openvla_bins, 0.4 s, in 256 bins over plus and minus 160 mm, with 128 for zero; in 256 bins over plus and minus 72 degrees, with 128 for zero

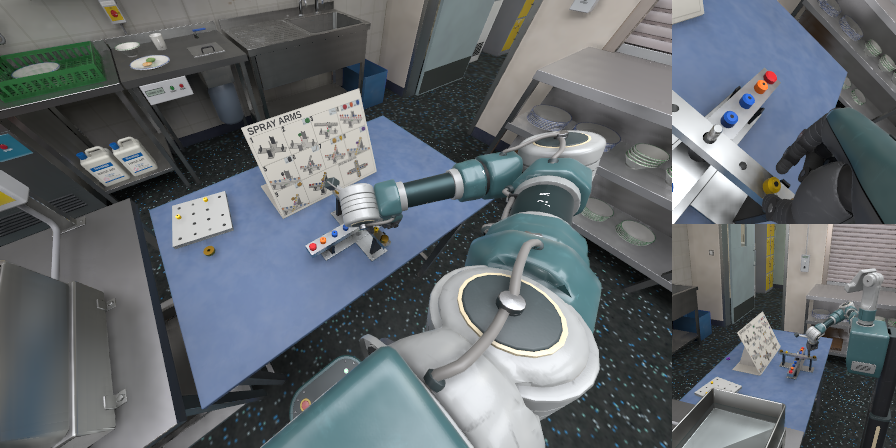R 115 7 641, 2 56 83, 73 -57 37, 11, tips 15 28 124, 16 65 125, 6 43 73, -10 40 65, -22 40 58. Base. Head -35 54. Camera 649, 0 -58 -81

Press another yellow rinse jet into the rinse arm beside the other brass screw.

128 126 125 127 128 128 6 128 133 128 128 123 128 128 128 129 128 128 128 129 127 130 128 128 128 128 128
